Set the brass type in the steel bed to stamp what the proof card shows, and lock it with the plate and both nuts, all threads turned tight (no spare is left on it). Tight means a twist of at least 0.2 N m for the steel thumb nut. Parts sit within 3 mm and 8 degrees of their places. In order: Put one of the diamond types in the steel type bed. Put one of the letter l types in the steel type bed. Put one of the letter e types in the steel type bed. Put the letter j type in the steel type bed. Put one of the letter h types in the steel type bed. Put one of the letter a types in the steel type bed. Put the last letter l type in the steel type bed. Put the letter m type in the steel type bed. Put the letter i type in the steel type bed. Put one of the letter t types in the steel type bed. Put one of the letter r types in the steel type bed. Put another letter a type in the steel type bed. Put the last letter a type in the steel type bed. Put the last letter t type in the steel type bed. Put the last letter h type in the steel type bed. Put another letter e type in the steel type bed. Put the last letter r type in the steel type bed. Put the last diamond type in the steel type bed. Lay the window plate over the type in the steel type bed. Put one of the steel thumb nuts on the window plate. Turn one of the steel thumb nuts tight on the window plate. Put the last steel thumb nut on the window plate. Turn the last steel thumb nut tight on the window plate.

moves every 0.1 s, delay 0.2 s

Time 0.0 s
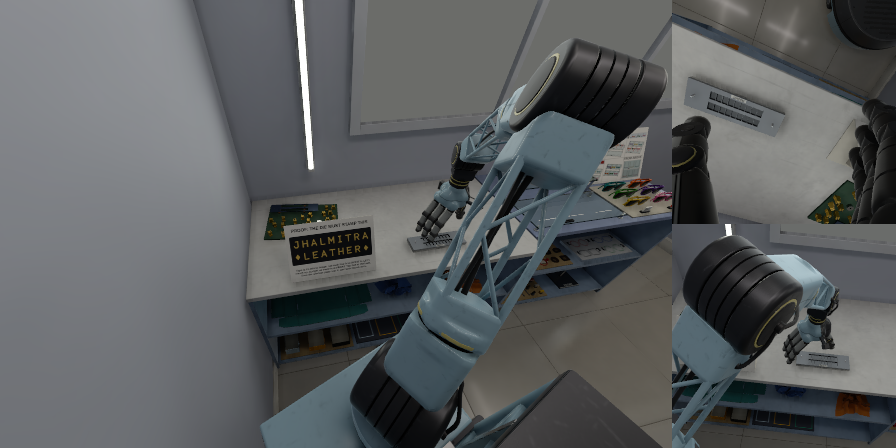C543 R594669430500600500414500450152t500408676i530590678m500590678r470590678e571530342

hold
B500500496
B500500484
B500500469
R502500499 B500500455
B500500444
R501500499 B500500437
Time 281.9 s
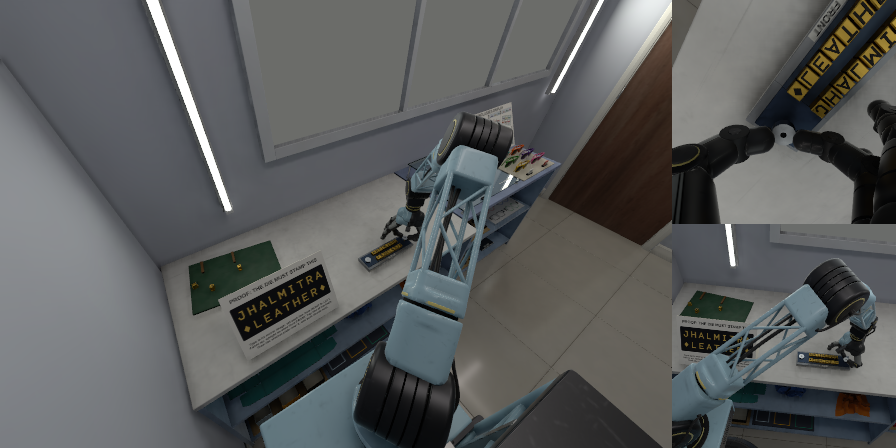C543 R574720461500600501408500538017t500479659i530595676m500519660r470594676e566567382

R499502500t500507496m500489494
hold
R499501500
R500499499
R499498500
R499500500
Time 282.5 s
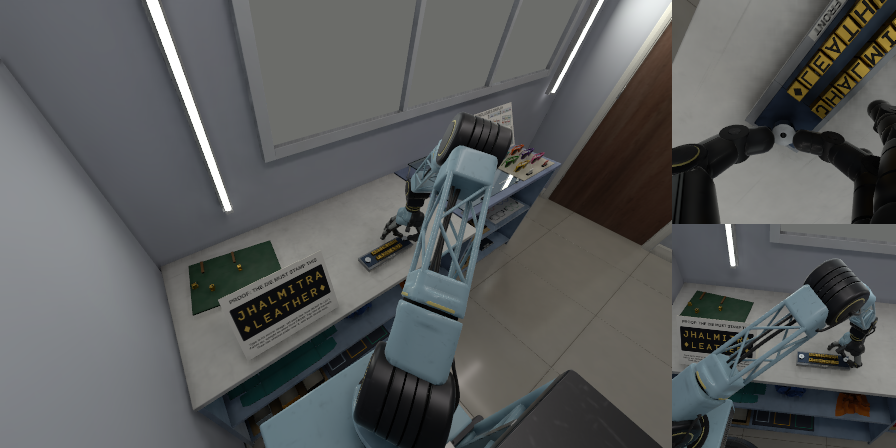C543 R574720461500600501408500538017t500478659i530595676m500519660r470594676e566567382

R499501500
R500502500
R500502500
R500502500
hold
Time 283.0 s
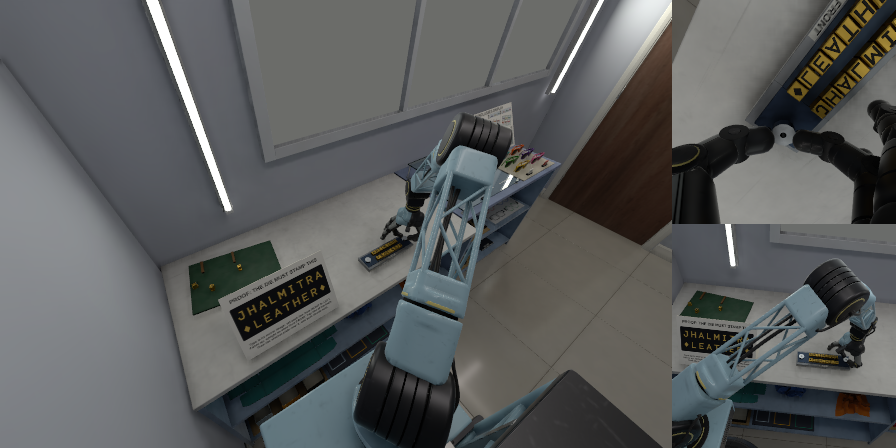C543 R574721461500600501408500538017t500478659i530595676m500519660r470594676e566567383

R500501500
R500502500
R499502500
R499502500t500508495m500488494
R499503500
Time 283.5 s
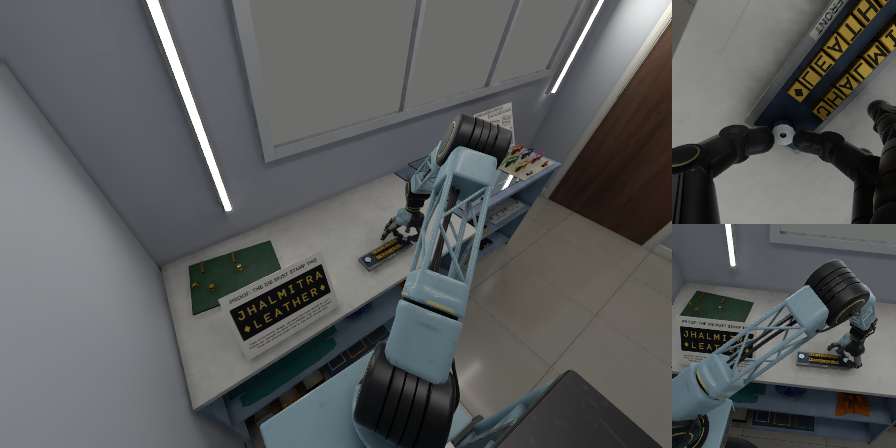C543 R574721461500600501408500538017t500478659i530595676m500519660r470594676e566568383

R500503500t500509495m500487494
Rt500510495
Rm500486493
R500502500
R500500500
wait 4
R500500500500501500500
R500500500500505500500t500505498m500493497
R500500501499512500500t500501500m500499500
R499501501499528500500
R500501501500543500500t500501500
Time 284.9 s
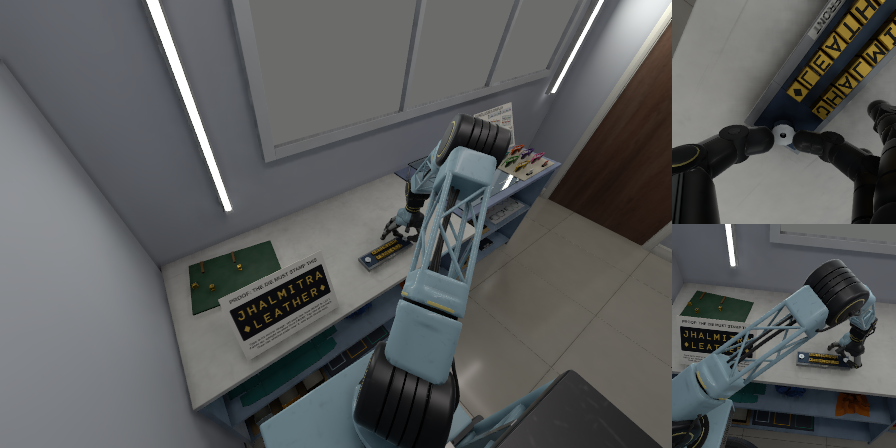C543 R574721461500600501409500541017t500478659i530595676m500519660r470594676e565568383

R499501500500551500500
R499501500499553499500t500501500
R500501501499552499500
R500501500499552499500
R500501500499553500500
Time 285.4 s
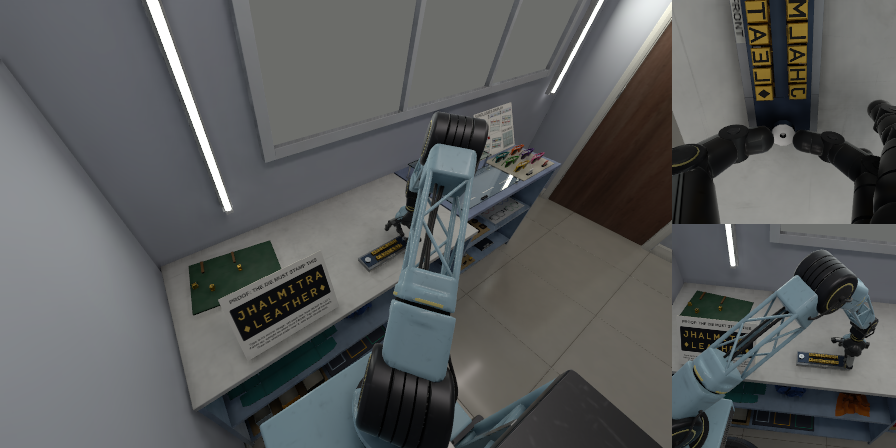C543 R574721461500600499472501596018t500478659i530595676m500519660r470594676e552567388

R500501500498554500500t500502499
R500501500499554500500
R500501500499553500500
R500501499499552501500
R500501499500551501500t500502499m500498499
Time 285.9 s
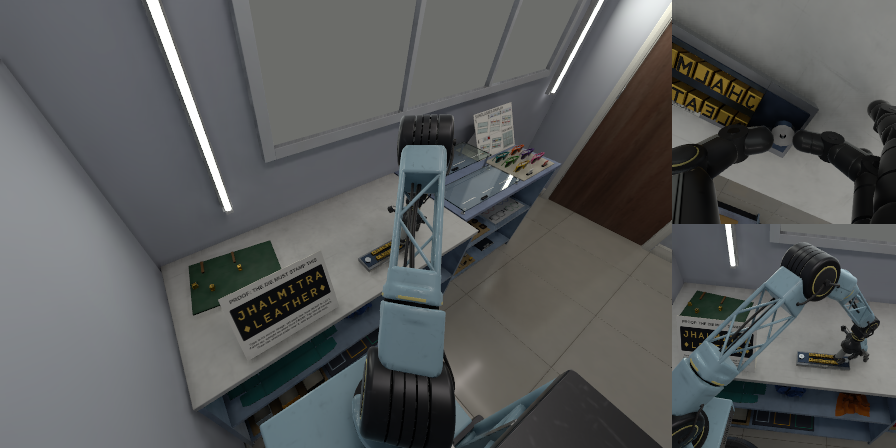C543 R574721461498600498558503582018t500478659i530595676m500519660r470594676e542569391

R500501498500552500500
R500501498500552500500t500503498i500529481m500497499r500530481
R499501498500552501500t500504497i500525485m500494497r500525485
R499501498499550500500t500506497i500512493m500490496r500512493
R498502498498547498500t500507496i500494504m500488495r500492505
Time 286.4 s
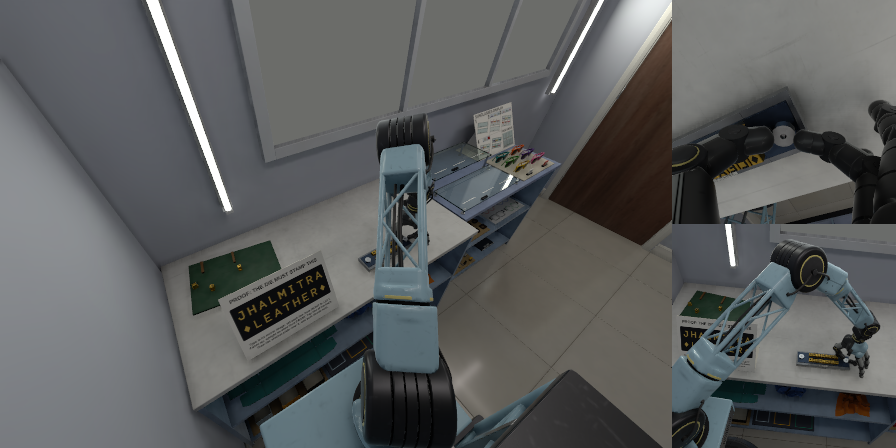C543 R575721461496600500600504497018t500478659i530600673m500519660r470601673e532571394

R498502499498545497500t500508496i500492505m500488495r500492506
R498502499498544497500i500492505r500492505
R498502499497543497500i500492505r500492505
R498502499497530498500t500504498i500498502m500494497r500497502
R498502498499508499500t500500501i500504498m500500499r500504498
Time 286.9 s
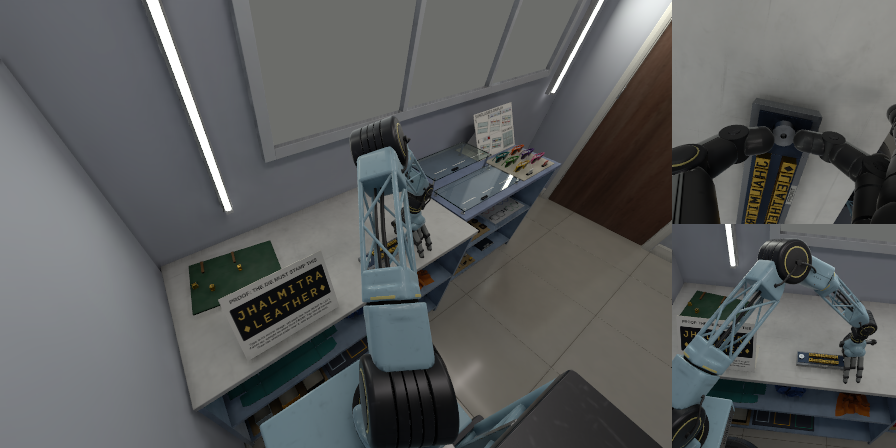C543 R574721461499600501561502421018t500478658i530609668m500519660r470609669e518575397

R499502498501486501500t500499500m500501500
R499502498502469502500t500499500
R501502499503459502500t500498500m500502501
R502501500502456503500
R501500500502455503500m500501500
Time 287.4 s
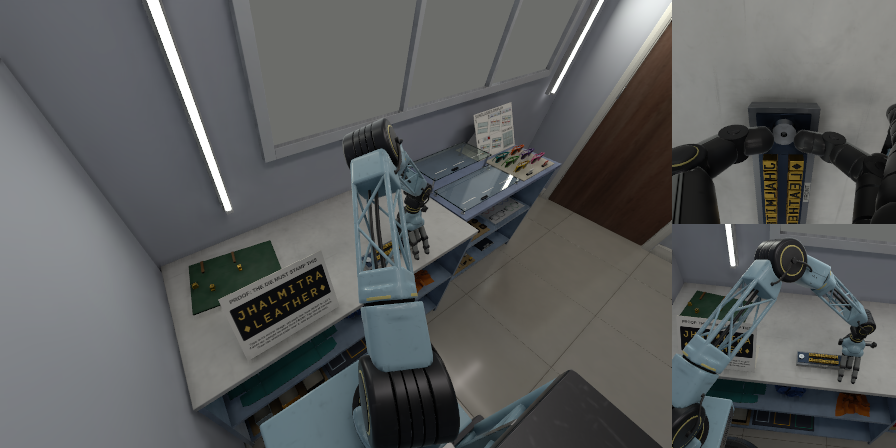C543 R574721461499600501557501418019t500478658i530610668m500520660r470610669e517576397

R501499501501454503500t500499500
R501499501501451502500
R501500501500449501500
R500500501500448501500i500503497r500503497
R499499501500447500500i500505496r500505496
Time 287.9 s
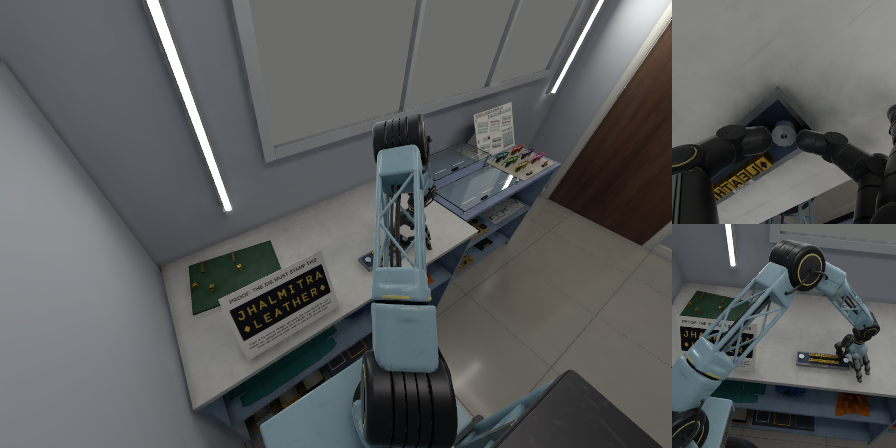C543 R574722461494600501599506491022t500476658i530610668m500522660r470610669e532571394

R500499501500446500500i500508494r500508494
R500499501500446500500r500507495
R500500500500447500500i500506496r500507495
R499500500500447500500i500506496r500506495
R499500500501447500500
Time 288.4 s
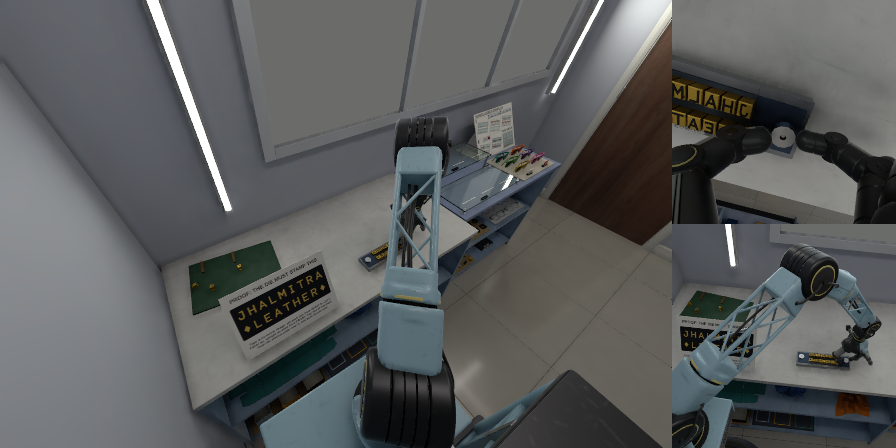C543 R574722461497600495553506585023t500476658i530618662m500522660r470618663e544570391

R500499500502448500500i500503498r500503497
R500499499503450501500t500501500
R499500499504451502500
R500500499504451503500i500502498r500501499
R500500499504452504500
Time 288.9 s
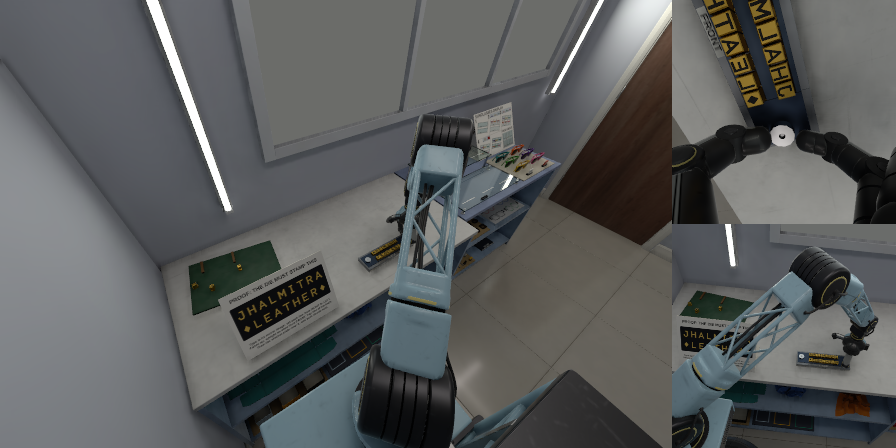C543 R574722461501600498459502591023t500476658i530623659m500522660r470624658e555568387

R501500500503456504500i500502498m500499500
R501500500502476502500
R500500500500500500500t500503499i500501499m500495498r500498502
R499500500499523498500t500504498i500499500m500494497r500496503
R499500501498540497500i500499501m500496498r500495504
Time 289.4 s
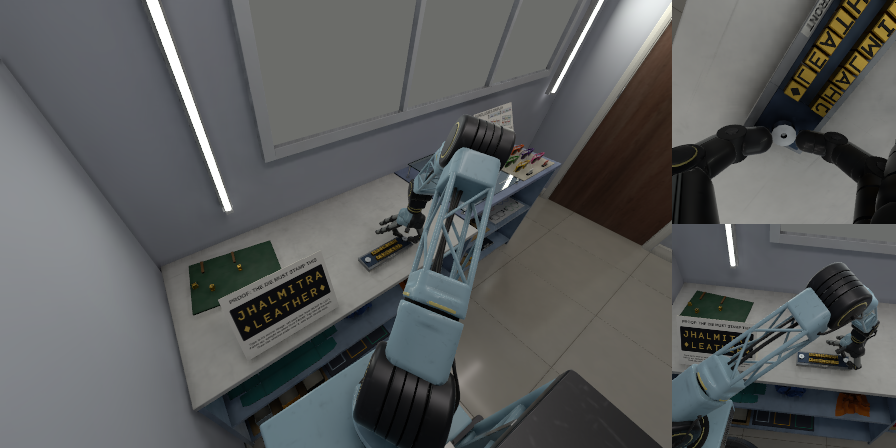C543 R573722461496600502411496546021t500476658i530622659m500521660r470624657e567568383

R499500501497547497500r500495504
R499500501496549498500i500501499m500496499
R499501501496550498500r500497503
R500501501496552499500t500504498r500497503
R500501500496554500500t500505498i500498502m500495498r500496503
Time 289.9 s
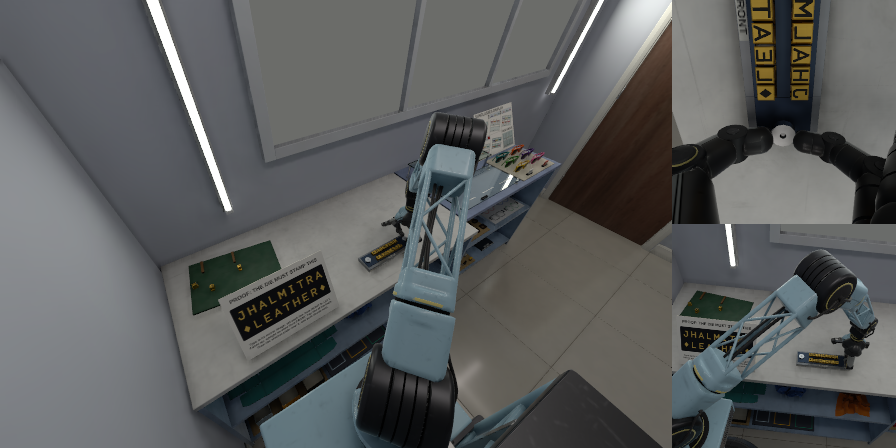C543 R574722461500600499459501591018t500477658i530620661m500519659r470619662e555568387

R500501500498554500500i500496503m500494498r500496503
R500501500499554499500t500506497m500493498r500496503
R500501499500554499500t500507497r500496503
R499501499500554500500i500496503m500492497r500495503
R499501499500554500500t500508496i500495504m500491496
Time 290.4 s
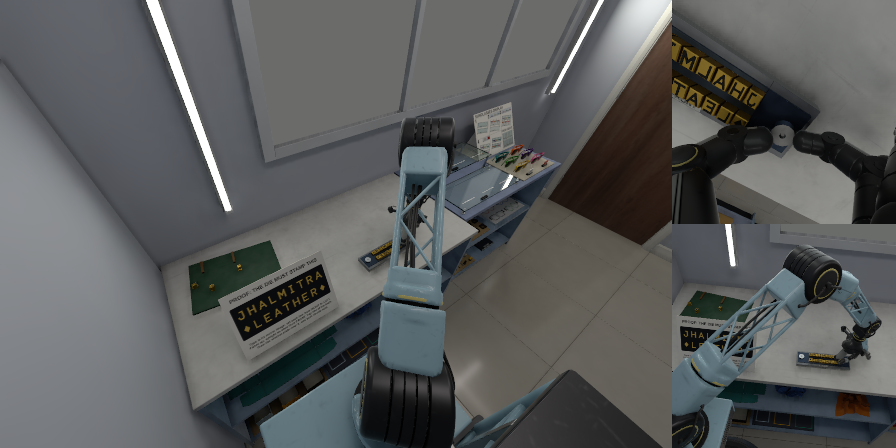C543 R574722461497600495554506584018t500477658i530616664m500519659r470614666e543570392

R499502499499554500500i500494504m500490496r500495503
R499502499499553500500t500508496m500489496r500495503
R499502499500552500500t500509495m500488495r500494504
R498502499500550499500i500495503r500493504
R498502499498547497500i500493504m500487494r500493503
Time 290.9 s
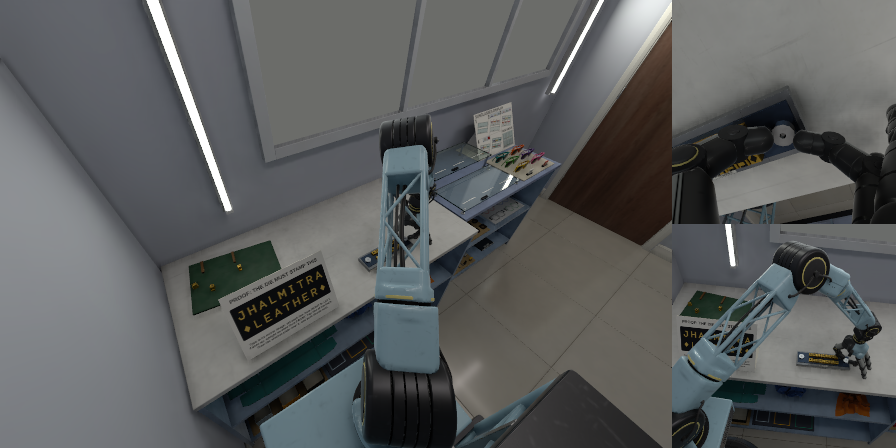C543 R575721461494600500600506499018t500478658i530609669m500519659r470607670e533571394

R498502499497544497500i500492504m500487495r500495503
R498502500497543497500i500494503r500495502
R498502499496542497500i500494503
R498502499496535497500i500494503m500488495r500497501
R498503499498519498500t500508496
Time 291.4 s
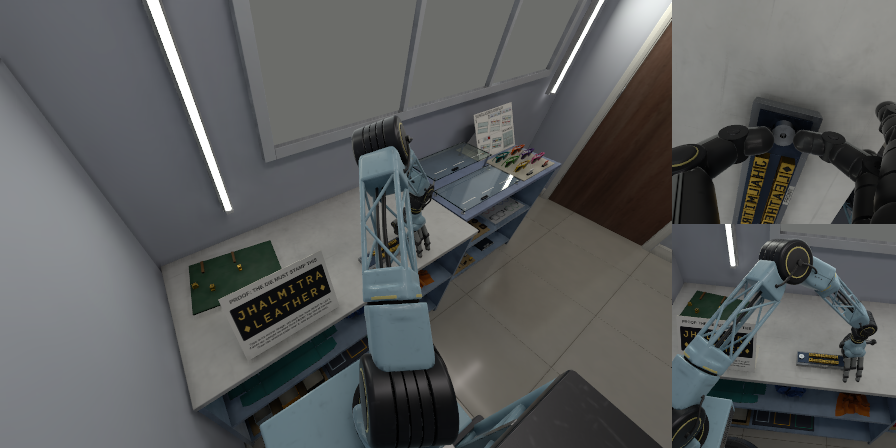C543 R574721461499600501557502418018t500478658i530600674m500519660r470597675e516577397

Rm500489494
Rt500507497m500489495r500499501
hold
R499502499500498500500t500504498m500493497
R500502499500494501500t500501500m500499500r500500499
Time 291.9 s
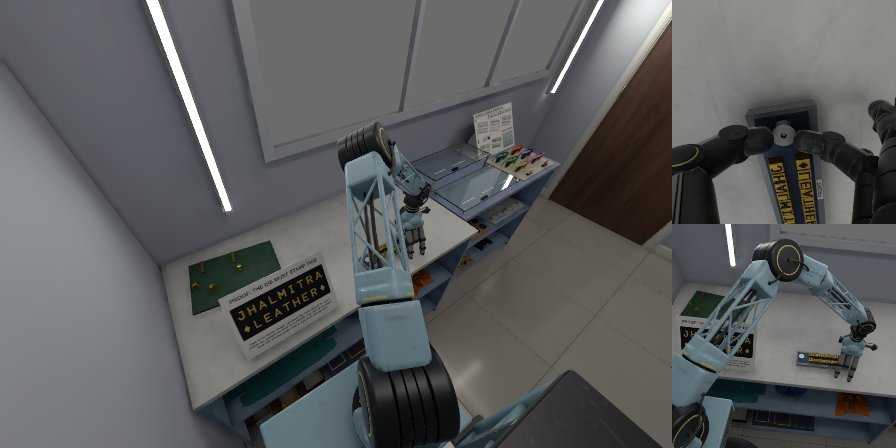C543 R574721461501600499535499406018t500478658i530595676m500519660r470595676e512579398

R500501499501485501500t500499500m500501500
R501501499502471502500r500501499
R501501499503461502500t500498500m500502500
R502500500502457503500
R501500500502456503500
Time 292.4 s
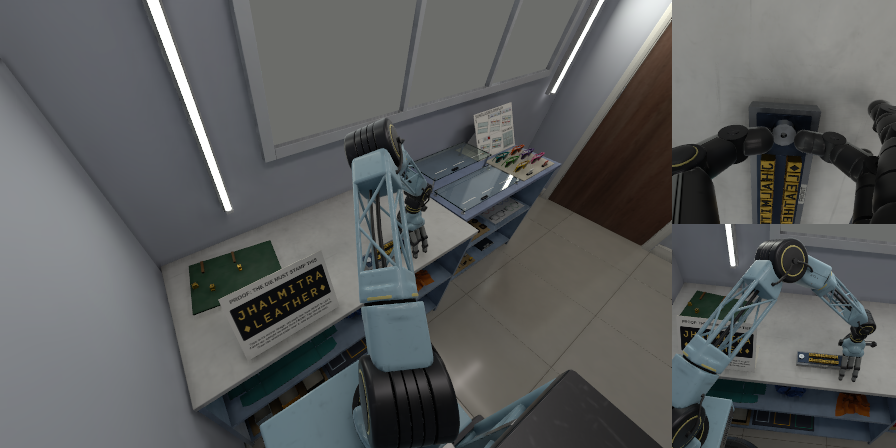C543 R575722461499600502568502426020t500477658i530595676m500520660r470595675e519575396

R501500500501455503500i500506497r500505498
R501499501501452502500i500509496r500508496
R500499501500449502500i500514493r500512494
R500499501500448501500i500516490r500515491
R500500501500447500500i500513491r500515490
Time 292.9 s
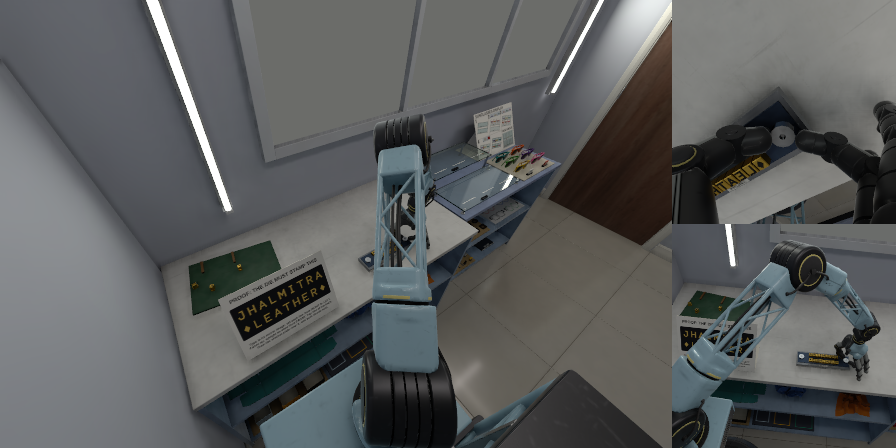C543 R575722461494600500600506496022t500476658i530602673m500521660r470601673e531571394

R499500501500446500500i500511492r500514490
R499500500500446501500i500510492r500510492
R500500500500447501500i500507494r500507494
R500499501500447500500i500504496r500504497
R499499501501447500500i500504496r500503498
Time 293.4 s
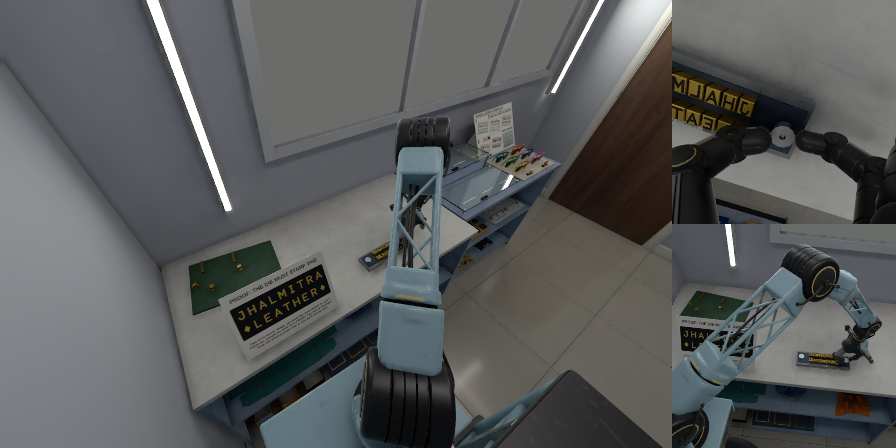C543 R574722461496600495556506583022t500476658i530621660m500521660r470621660e542571392

R499499500502448500500
R499500499504449501500i500503497
R499500499504450502500
R500500499504452502500
R501500499504453503500i500503497
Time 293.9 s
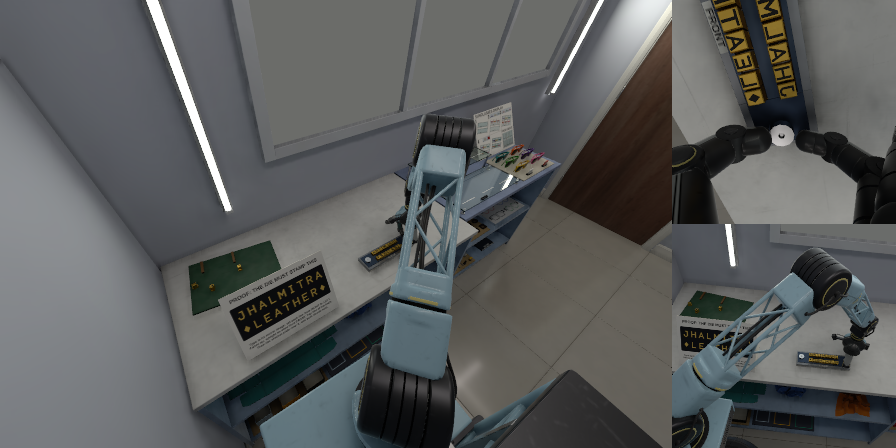C543 R574722461500600498453501588022t500476658i530620661m500521660r470625657e555568387

R500500498503454504500t500501500i500505495
R501499499502471503500t500504500m500497500
R500500500501495501500t500503499i500505496m500495498r500499501
R499500501499519499500t500500501i500506495m500500501r500500499
R499501500498537497500t500499500m500499500
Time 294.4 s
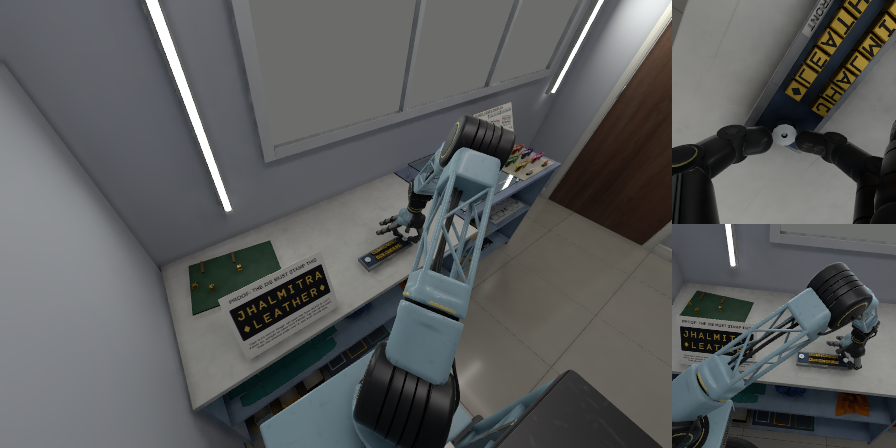C543 R574722461496600502411495545019t500478658i530619662m500520660r470625657e567568382

R499501501497546497500t500505498i500501499m500492497r500498501
R499500501496549497500i500496503m500491496r500498502
R500500501495550498500t500503498i500495504m500496498r500499501
R500500500496551498500i500496504
R501500500497553499500i500495504m500497499
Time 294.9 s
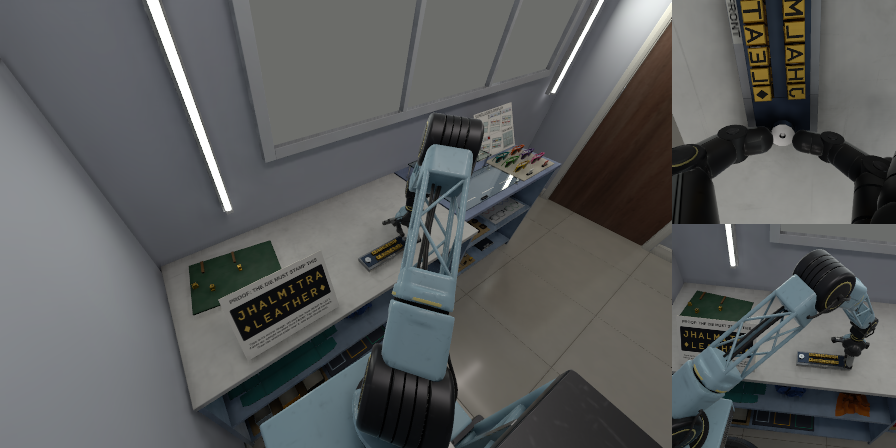C543 R574722461500600498464502593018t500477658i530621661m500518659r470618663e555568387

R501500500498554500500t500504498i500497503
R501500500499553500500t500505498i500499500m500495499r500499501
R500500499499553500500t500506497i500502498m500494498r500498502
R500500499500554500500i500502498r500497503
R500501499500554499500t500507497i500502499m500492497r500496503
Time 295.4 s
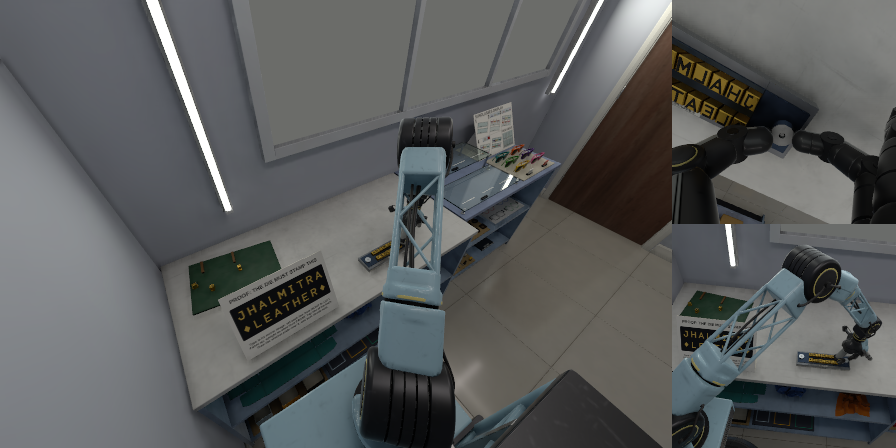C543 R574722461496600495559506580018t500477658i530613666m500518659r470619662e543570392

R500501499499553499500i500501499r500496503
R499501499499553500500t500508496i500499500m500491496r500495503
R499501499500552500500t500507496i500497502r500497502
R499501499500550499500i500493504m500492497r500498501
R499501500499546497500t500506497i500492505m500493498
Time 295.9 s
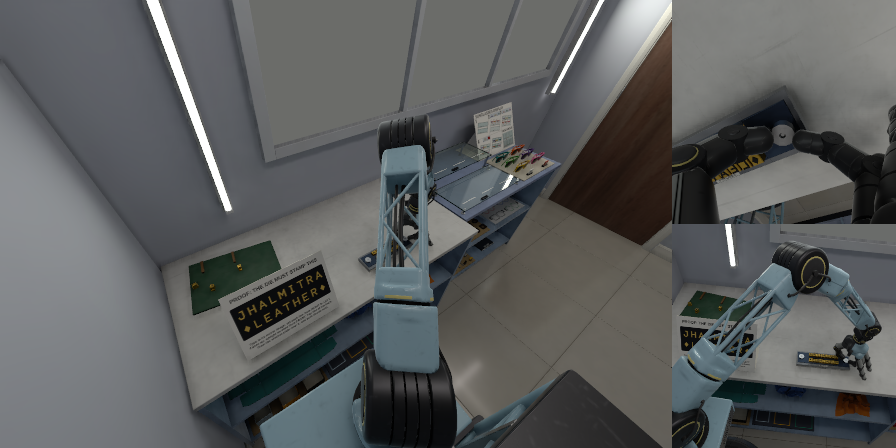C543 R575722461494600501598507483017t500478659i530610668m500518660r470608670e531571394

R499501500498544496500r500502499
R499501500497543497500i500494503
R499501500496542497500t500505497m500494497
R499502500496536497500t500503498i500498501m500495498r500502499
R499502500498517498500t500501499i500502499m500499499r500499501
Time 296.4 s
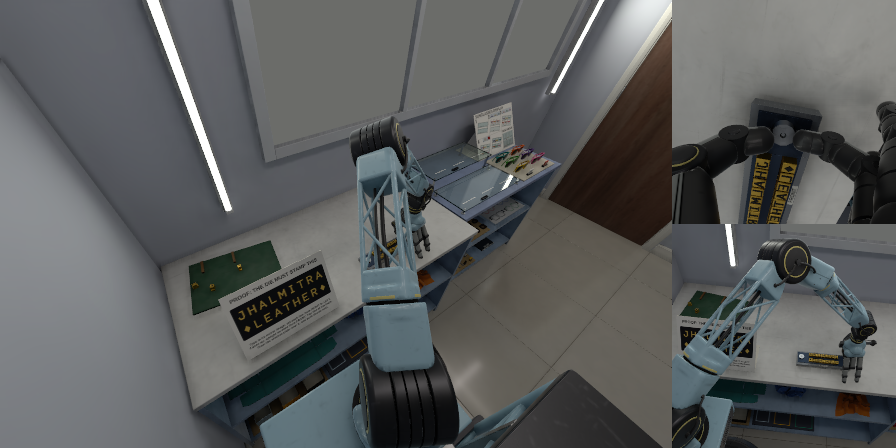C543 R575721461499600501559502419017t500478658i530601674m500519660r470606672e519575396

R500501499500495500500t500499500i500503499m500499500r500498501
R501501499502475502500m500501500
R501501499503462503500t500498500
R502500500503457503500m500502500
R501500500502456503500t500498500i500501499m500502500r500505497
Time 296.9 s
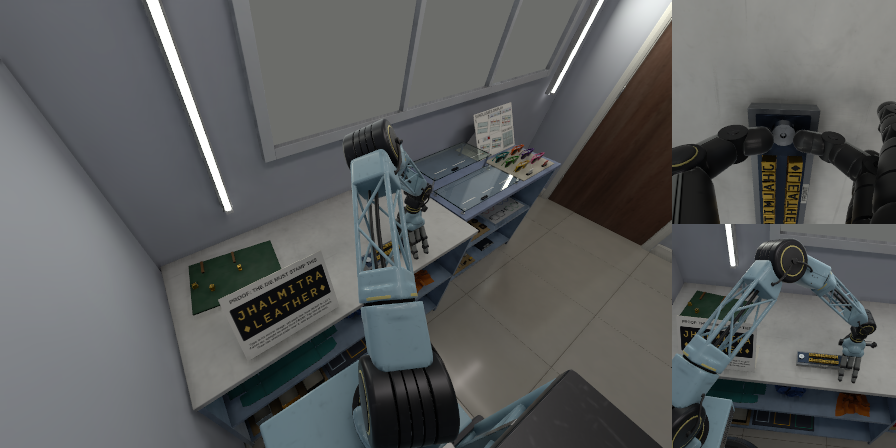C543 R575722461499600501559501419019t500477658i530603673m500520660r470602674e516577397

R500500500502455503500i500503498r500507496
R501499501501452502500i500512492r500515490
R501499501500450501500
R500500501500448501500t500501500i500512491r500512491
R500500501500447501500i500509492
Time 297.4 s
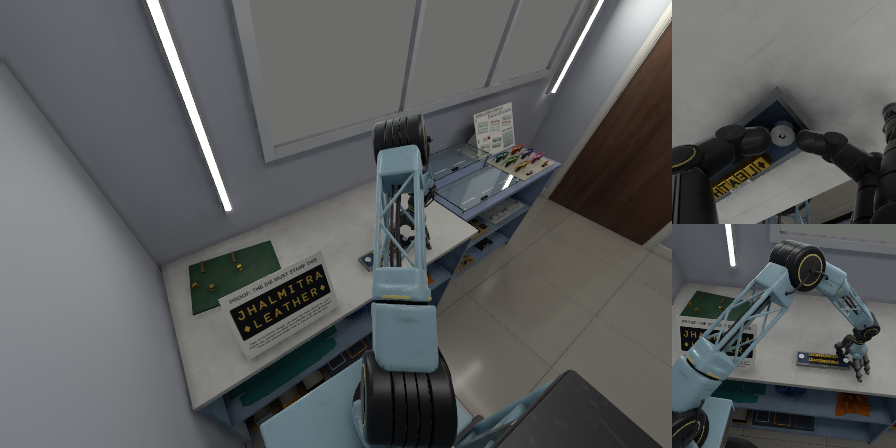C543 R575722461494600500600506502023t500475658i530612667m500522660r470613667e533571394

R500499501500447501500i500508493r500506495
R499500501500447500500i500506495r500505495
R499500500500446500500i500504497r500505496
R499499500500446500500r500505496
R500499500501447500500i500501499
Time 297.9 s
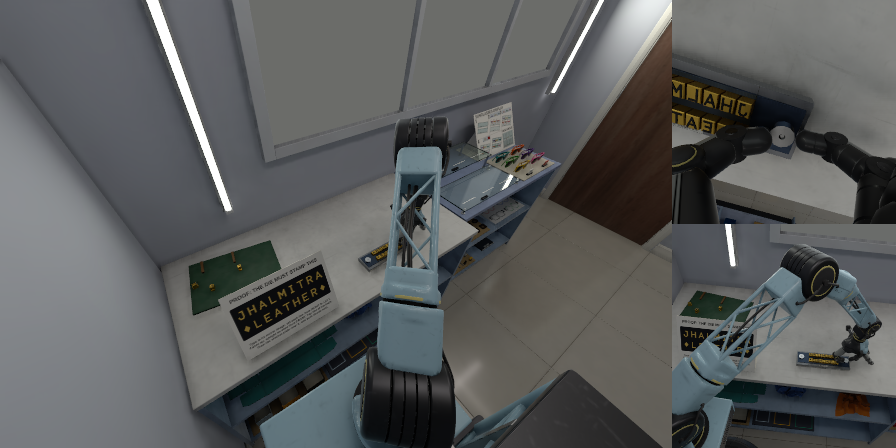C543 R574722461497600495551506586022t500476658i530623658m500522660r470619662e543571392

R499500500502448500500r500504496
R499500499503449501500
R500500499504450501500
R500500499504451502500
R500500499504452503500
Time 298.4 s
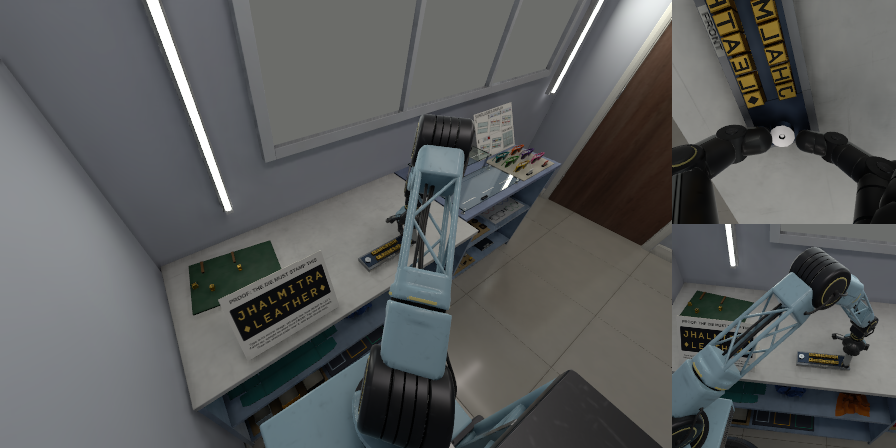C543 R574722461501600498457502590022t500476658i530624657m500522660r470624657e554568387

R501499500503453504500
R501499500502464503500
R500500500501483502500
hold
hold
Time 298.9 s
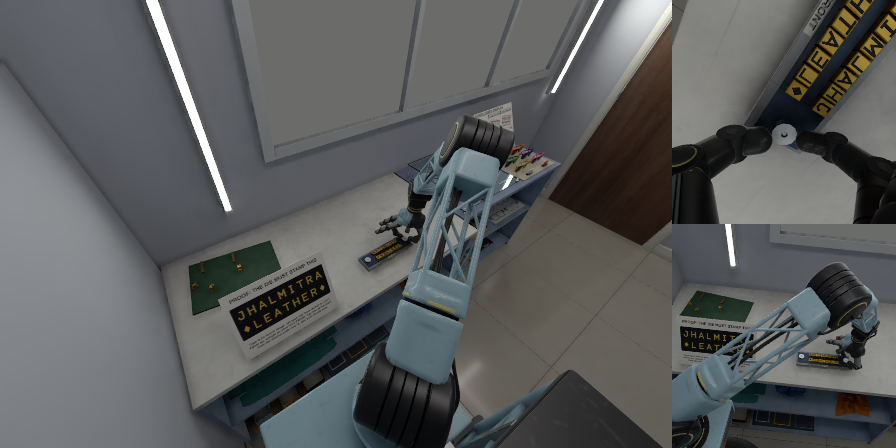C543 R574722461496600502409495541022t500476658i530624657m500522660r470624657e568568382

hold
R500500499500506500500t500503500m500497500
R499500499500513499500t500502499i500500501m500496498r500499501
R499500500499526498500t500507496i500496504m500488494r500495505
R499500500497540497500t500499500i500501500m500498500r500501500
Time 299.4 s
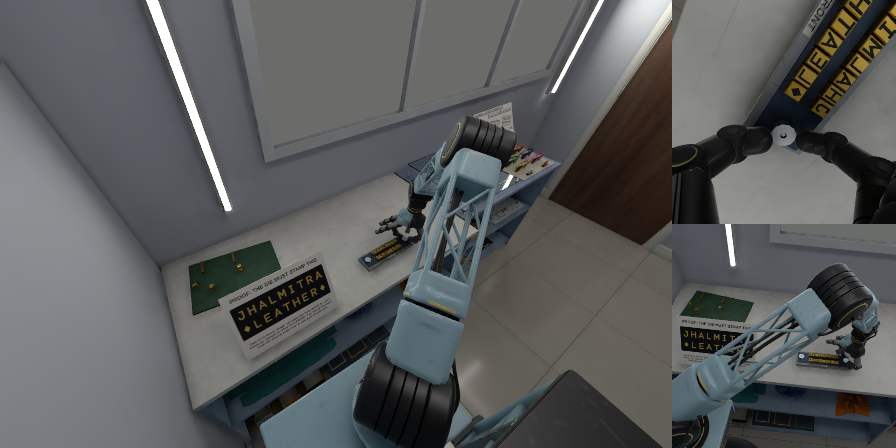C543 R574722461496600502412495547020t500477658i530624657m500521660r470624657e568568382

R499500501496547497500t500504498i500498502m500493497r500498502
R500500501496549497500t500509495i500496503m500486493r500497503
R500500501496550498500t500513493i500492507m500481490r500492506
R501500500496551499500t500512494i500491507m500483491r500491507
R501500500497553499500i500493505m500484492r500492506
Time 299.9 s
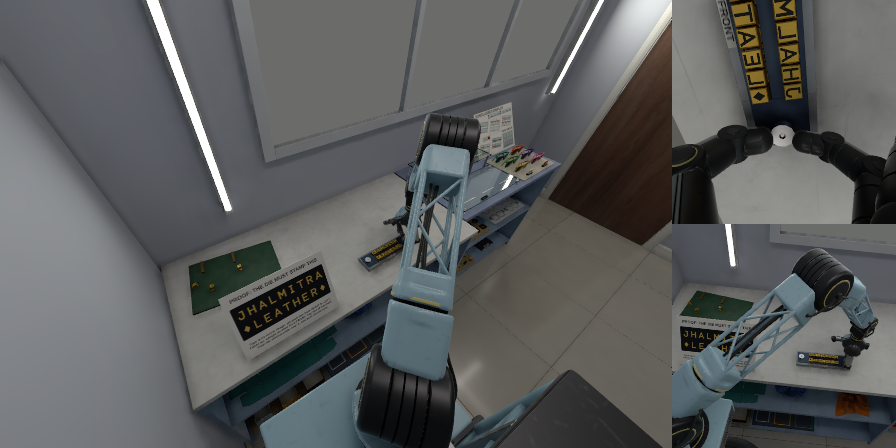C543 R574722461500600498470502596018t500477658i530619662m500518659r470621661e554568388

R501501499498554499500t500510495i500494504m500486494r500492505
R501501499499553500500t500509495i500494504m500488495r500492505
R501501499500553500500t500508496i500493504m500490496r500492505
R500501498500554500500t500507496i500494504m500492497r500492505
R500501498499554500500i500495503r500492504
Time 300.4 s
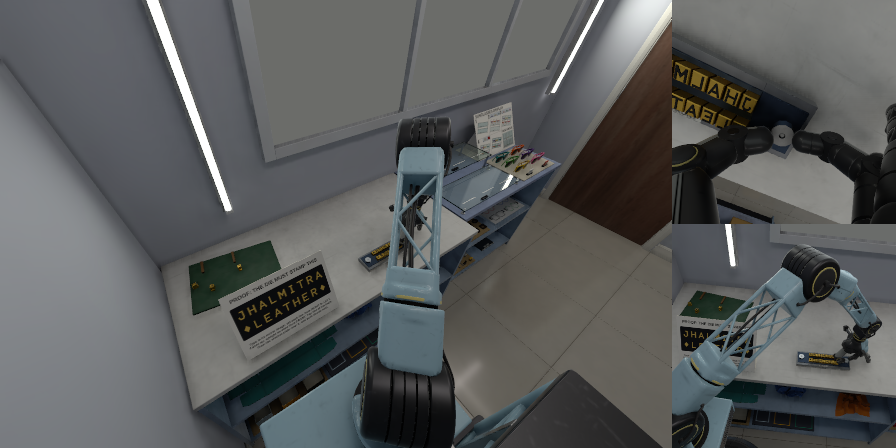C543 R574722461495600496572506569017t500477659i530607670m500518659r470606671e541571392

R500501498499553500500t500506497i500496502m500493498
R499501498500552499500i500498501r500496502
R499501498500552499500i500498501m500494498r500496502
R499501499499549499500i500497501
R499501499498546498500i500498501
